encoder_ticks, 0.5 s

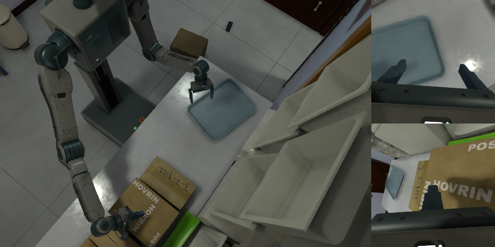R joints 40 35 39 80 -82 -40, 713 -505 232, 43 67 -60, 29 -73 -61, 0. L joints 13 0 104 15 -96 147, 587 184 210, 35 -26 -90, -60 -80 0, 110. Torso joints 896. Camera 834 -462 1614, -15 31 -94, 80 59 7
2508,2448,2495,2953,1111,1597,0,2197,2048,3235,2220,955,3726,110,896

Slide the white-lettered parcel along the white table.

2507,2448,2498,2954,1109,1600,0,2198,2047,3237,2220,953,3727,110,880
